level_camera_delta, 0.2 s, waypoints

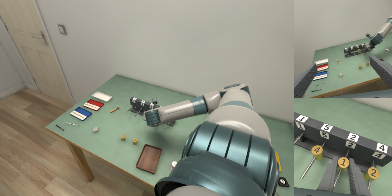R 69 680 667, 15 70 70, 98 0 -21, 25. L -480 307 249, 54 30 79, 82 4 -58, 128. Camera 744, 0 62 79, 100 0 0

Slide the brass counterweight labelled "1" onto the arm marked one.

R484499469500500500488 L500500500500500500500
